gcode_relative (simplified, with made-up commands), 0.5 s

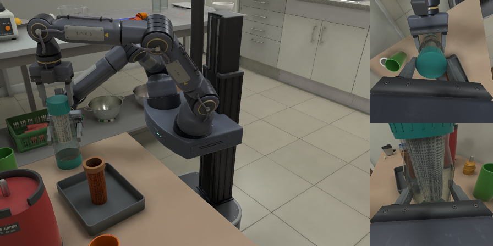R 555 182 105, 24 95 -21, 97 -24 0, 79. L 552 170 232, -1 0 -100, -91 41 1, 66. Base. Camera 629 1156 659, -41 -78 -48, -89 46 1

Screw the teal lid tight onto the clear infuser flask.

T1 G91 G1 X0.0 Y0.0 Z0.0 A0.0 B0.0 C0.0 S68.9
T2 G91 G1 X-0.2 Y-0.1 Z-0.4 A0.0 B0.2 C-57.6 S63.0
